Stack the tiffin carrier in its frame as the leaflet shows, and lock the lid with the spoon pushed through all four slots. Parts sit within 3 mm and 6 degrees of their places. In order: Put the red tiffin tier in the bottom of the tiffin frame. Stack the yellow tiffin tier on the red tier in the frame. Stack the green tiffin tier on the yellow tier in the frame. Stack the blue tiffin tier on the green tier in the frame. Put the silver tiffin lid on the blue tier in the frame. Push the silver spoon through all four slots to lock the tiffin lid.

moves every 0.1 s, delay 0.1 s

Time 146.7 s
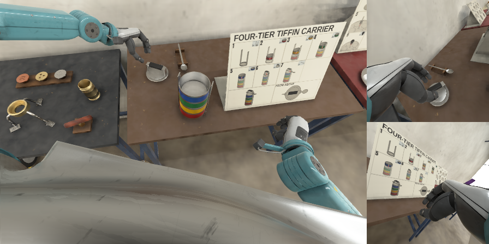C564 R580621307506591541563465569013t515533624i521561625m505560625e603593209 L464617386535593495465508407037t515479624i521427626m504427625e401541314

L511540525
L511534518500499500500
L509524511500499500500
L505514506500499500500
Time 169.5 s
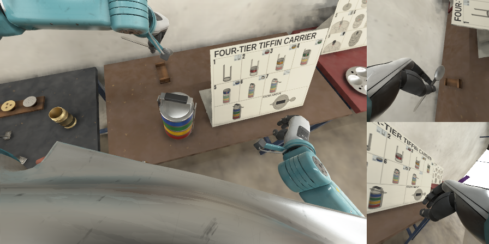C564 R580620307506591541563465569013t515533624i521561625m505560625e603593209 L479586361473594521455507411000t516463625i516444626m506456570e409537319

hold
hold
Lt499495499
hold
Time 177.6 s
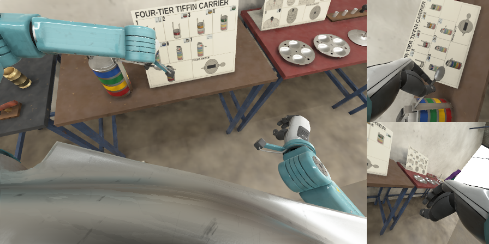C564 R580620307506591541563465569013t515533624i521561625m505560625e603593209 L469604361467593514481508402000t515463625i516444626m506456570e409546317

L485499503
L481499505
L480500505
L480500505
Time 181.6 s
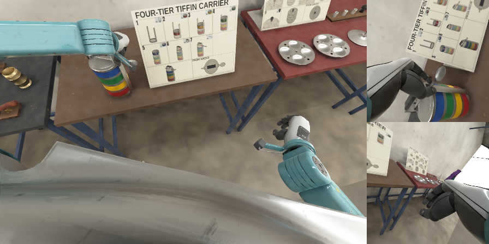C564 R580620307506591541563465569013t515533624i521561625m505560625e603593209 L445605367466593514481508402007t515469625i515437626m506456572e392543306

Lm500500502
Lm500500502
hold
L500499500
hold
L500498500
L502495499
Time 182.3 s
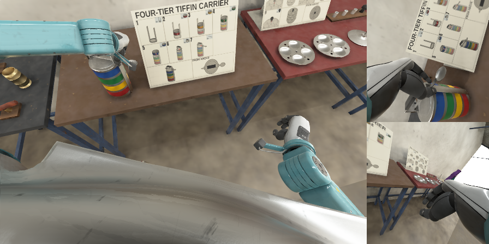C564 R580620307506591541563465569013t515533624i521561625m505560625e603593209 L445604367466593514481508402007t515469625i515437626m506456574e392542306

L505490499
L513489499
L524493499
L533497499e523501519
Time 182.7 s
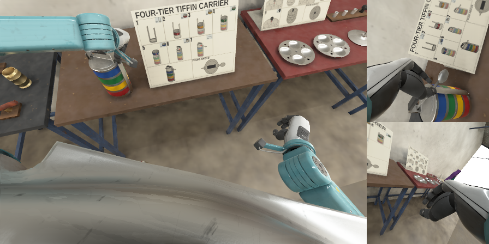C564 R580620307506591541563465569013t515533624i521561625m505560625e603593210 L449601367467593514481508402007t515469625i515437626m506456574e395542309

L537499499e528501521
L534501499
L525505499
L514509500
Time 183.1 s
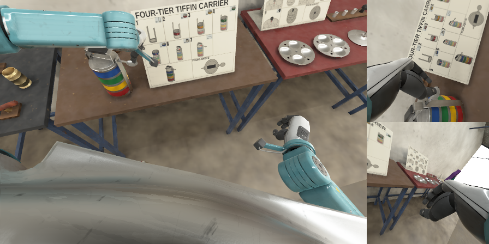C564 R580620307506591541563465569013t515533624i521561625m505560625e603593210 L463601366466593514481508402007t515469625i515437626m506456574e405543316

L504512500
L498510500
L494505501
L492501502
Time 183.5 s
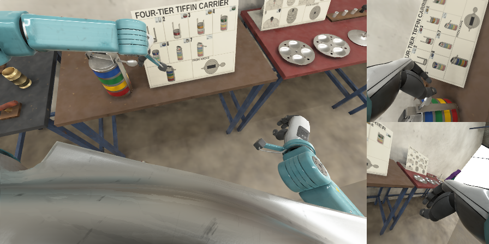C564 R580620307506591541563465569013t515533624i521561625m505560625e603593209 L465605366466593514481508402007t515469625i515437626m506456574e406545316

L492500502
L492500502
L492500502
L491500502
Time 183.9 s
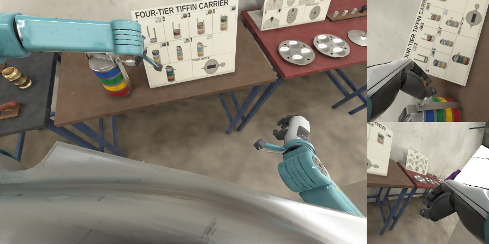C564 R580620307506591541563465569013t515533624i521561625m505560625e603593209 L462605367466593514481508402007t515469625i515437626m506456574e404545315

L492500502
L494500502
hold
hold
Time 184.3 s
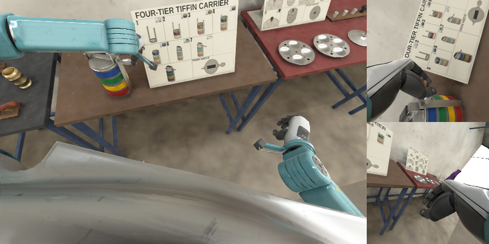C564 R580620307506591541563465569013t515533624i521561625m505560625e603593209 L458605368466593514481508402007t515469625i515437626m506456574e402545313

L499500500
hold
L500500500
hold
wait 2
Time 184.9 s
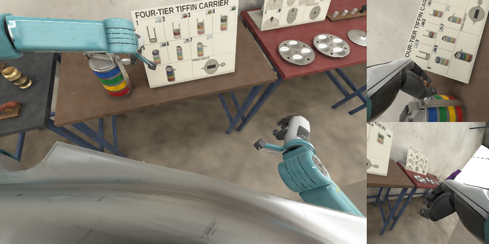C564 R580620307506591541563465569013t515533624i521561625m505560625e603593210 L458605368466593514481508402007t515469625i515437626m506456574e402545313

hold
L499500500
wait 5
L506496498
L513490495500501499500t500501500i500499500
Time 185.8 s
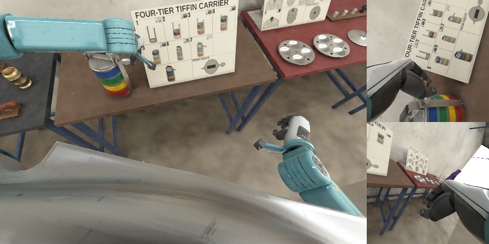C564 R580620307506591541563465569013t515533624i521561625m505560625e603593210 L459604368466593514481508402007t515469625i515437626m506456574e402545314

L518484490501503496500t500507500i500494500
L519481485502504492500e496492499
L521476480503505489500
L524473477503507487500
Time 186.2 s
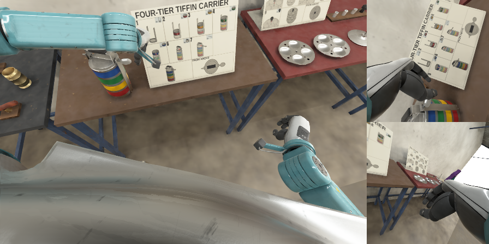C564 R580620307506591541563465569013t515533624i521561625m505560625e603593209 L467596362477596519476513404016t515475625i515432626m506456574e401542313

L524473476503507487500
L521476478503506488500
L516482484502504491500
L511489490501503494500
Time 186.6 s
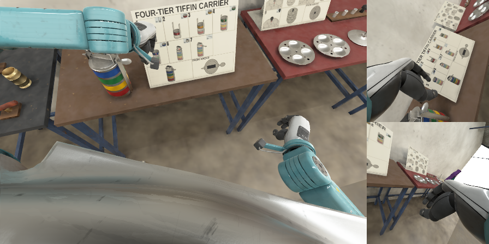C564 R580620307506591541563465569013t515533624i521561625m505560625e603593210 L477586353495597524471522407017t515476625i515431626m506456574e398541312

L506494495501502497500
hold
L500499500500500499500
L500500500
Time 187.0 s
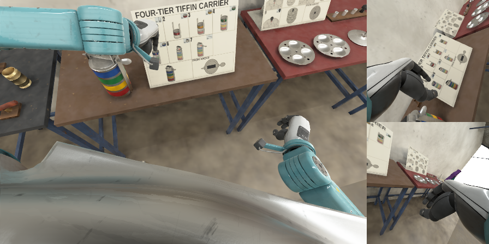C564 R580620307506591541563465569013t515533624i521561625m505560625e603593210 L478585352498597525470523408017t515476625i515431626m506456574e398541312

hold
hold
hold
hold
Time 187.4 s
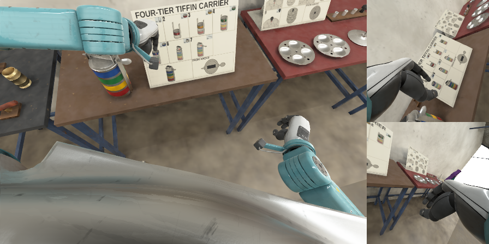C564 R580620307506591541563465569013t515533624i521561625m505560625e603593209 L478585352499597525470523407017t515476625i515431626m506456574e398541311

hold
hold
hold
hold
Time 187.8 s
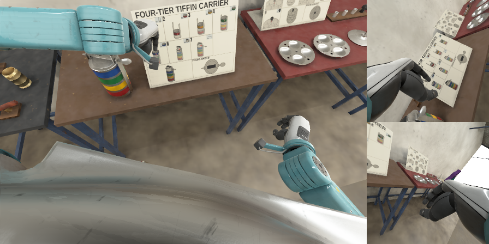C564 R580620307506591541563465569013t515533624i521561625m505560625e603593209 L478585352499597525470523407017t515476625i515431626m506456574e398541311

done
